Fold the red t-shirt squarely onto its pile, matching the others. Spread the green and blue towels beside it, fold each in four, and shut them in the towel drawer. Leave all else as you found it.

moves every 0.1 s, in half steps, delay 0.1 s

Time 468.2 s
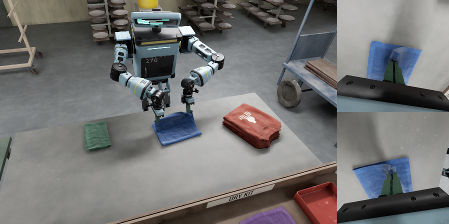C541 R488771538500600499460501592004e422698573 L543773562510596476539474412002e594703626

R509464469478500491500e484470498 L514466471489502494500
R509466469478502491500e484470498 L515466469489502494500
R508468468478502491500e486476500 L515466467489500494500
R508468465479500492500 L517466465489500494500
R510466464482500492500 L515468467489500494500
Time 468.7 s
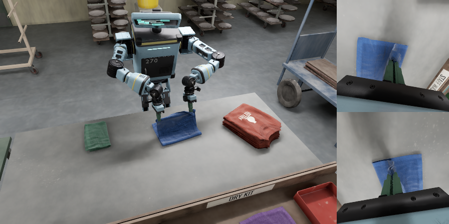C541 R491763530508598482462520590004e419691573 L546764553513593467537464414002e594699625

R510472464482500492500 L515474467489500494500
R511472462480502494500 L515472464489500494500
R511472462483502494500 L517470462489500494500
R511474462483500494500 L517472462489500494500
R511474459483500494500 L517474462490500495500
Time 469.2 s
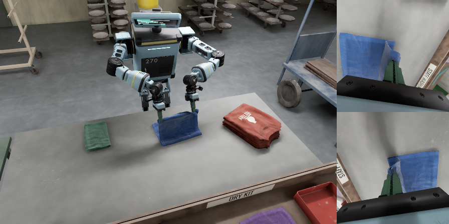C541 R494755520515593466464538585004e419689573 L550756543517589457535453419002e593697624

R513476458483502494500 L518478461489500494500e490486493
R514480457482502492500 L518480458489500494500
R514482457480502494500 L518480458489500494500
R514486457482500495500e514498500 L518486458489500494500
R516488455483500494500e517498501 L520488457489500494500
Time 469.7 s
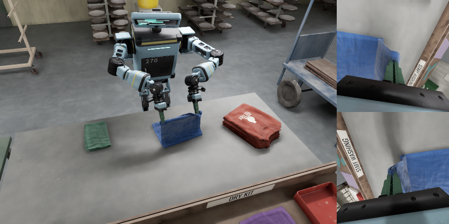C541 R498750510520586453467551579004e422688573 L554751533521584449532445423002e590695622

R514492454483500494500 L520490457489500494500
R514494457485500495500 L520492457489500494500
R511498465487502495500 L517496465490500495500
R506500475492502497500 L512500478493500496500
R497510500501500501500 L501510501
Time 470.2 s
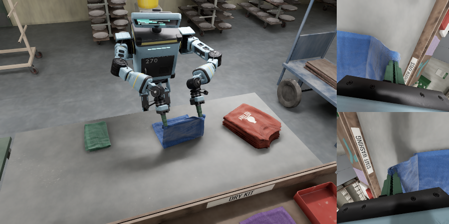C541 R502748500524579444470561573004e426690573 L558749523524578442530437428002e587696619

R488520522508500506500 L494520525503498500500
R482526533511502506500 L490526536504498502500
R482528536514502506500 L489526538504500502500
R482528536514500506500 L487528539504500502500e512502510
R483528535515500508500 L489530538506498500500
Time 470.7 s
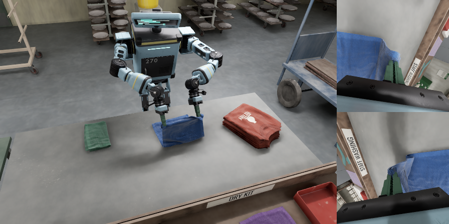C541 R499754508521585452467552579004e423691573 L555755531522580444531440426002e590697622

R483530535517500509500 L488528536506498500500
R483534535518500510500 L488532536507498502500
R483530532520500509500 L488530536
R482530533520500509500e501504499 L489532538504500502500
R483532535520502509500 L489532535504500502500
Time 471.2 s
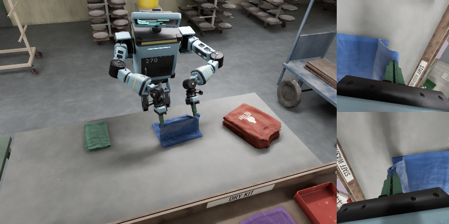C541 R495761517515593467464536586004e422693573 L551763541521583448532444424002e592700624

R485532533520500509500 L489532535504498502500
R485532531521500511500 L489530535506498500500
R485534531521500511500 L488532534
R486534532522500512500 L488534534504498502500e503510503
R486534532522500512500 L489532535
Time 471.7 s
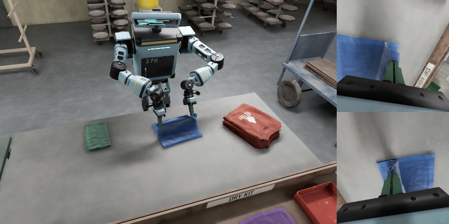C541 R492771527506599487461515591004e424697573 L547772551520585451534447422002e593704625

R485534531524498511500 L489532535503498500500
R485534531525498512500 L488532534503498500500
R485536531525500512500 L486534532503498500500
R486534529522500512500 L489534532503498500500
R488534528522498512500 L489536532
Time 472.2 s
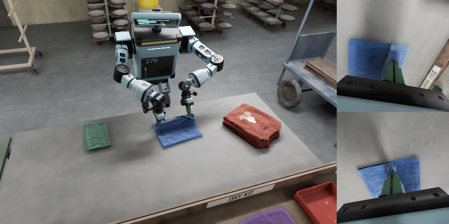C541 R489778534498600506460494591004e429703574 L544779558521586453535449422002e594709626

R489534527521498511500 L491536531503498500500
R489532524517498509500 L489536529
R489530521514498509500 L491536528501496501500
R491530520513498507500 L492534527
R492526518510498505500e517514506 L492530524501498499500e494512500
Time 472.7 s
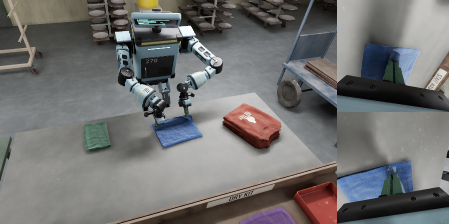C541 R487787540490597521459477588004e435710575 L541788566521586454537450422002e593715627

R494516511507498504500e513506505 L495522515501498499500e494506497
R496510507 L498514510
L500510508
R499500499501500501500 L501504504
hold
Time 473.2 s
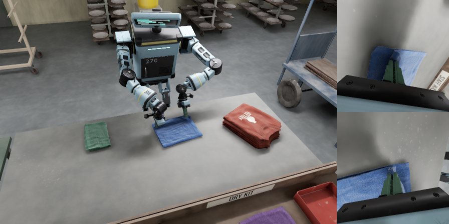C541 R486789542488596525459473587004e437712576 L540791568521586454537450422002e593716627

hold
hold
R499500501500500500510 L501500501500500500510
R497498503500500500516 L500500503500500500517
R496498504 L500500506
R498496507500500500512 L498498507501500499515
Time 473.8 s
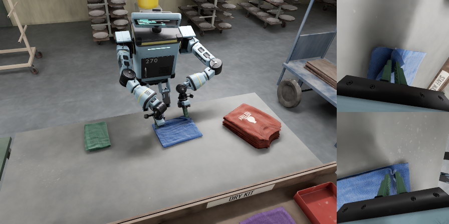C541 R486789543488596525459473587020e436711576 L540791568521586454537450422019e593716627

R501492504496500498500 L497494508504500502500
R503486500490500495506 L494486511507500504506
R503476497487500493500 L495476515510500505500
R502466496485500492505 L495468515513500505504
R502462496485500492500 L494464514511502506500
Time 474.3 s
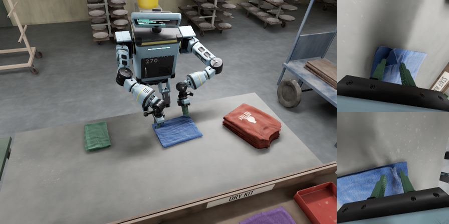C541 R486785543492598517458481589043e429706574 L540787571519589460539455419042e594713628

R503462494487500493500 L495464513510502505500
R503470497492502494500e483472497 L498472510507500502500
R501478499494502497500e490478498 L497480506504500502500
R500488497 L498490504
L500498503501500501503
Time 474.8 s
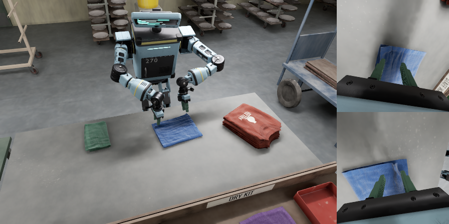C541 R486777542497600508458492591043e424700573 L539780574516593466539462416042e596709628

hold
hold
hold
hold
B504501495
B514503482
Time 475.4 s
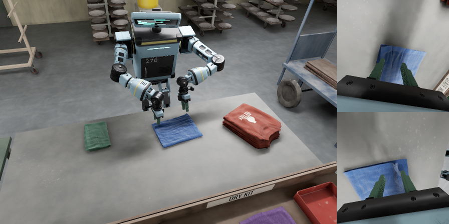C541 R486777542497600508459492591043e423700573 L538780574515593466539462416045e596709627

B528505464
B540507449
B547508441
B546508442
B539507450
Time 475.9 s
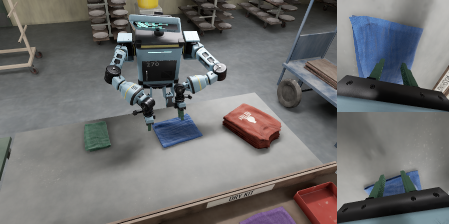C541 R468778522498600508476491597043e412700565 L526780544509593464523463410045e592709587

B527505465
B513502483
hold
hold
hold
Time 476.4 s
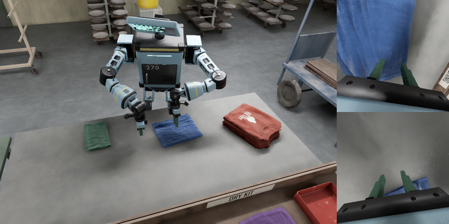C541 R461777517499600508482491598043e408700563 L520780535507593463517463409045e589709573

hold
hold
hold
hold
R500496506500504500500 L503498500501504499500
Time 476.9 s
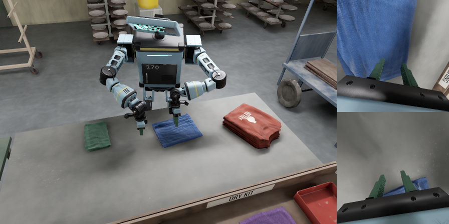C541 R461777518499600508483491598043e408700563 L520780535506593463516463409045e589709573

R501494510500508500503 L507496496504508499500
R504488519497514500500 L514490492506514497500
R505482528497520500500 L520486489509522497500
R509478536497526500500 L524482488511528495500
R513478540497528500500 L524482488514532495503
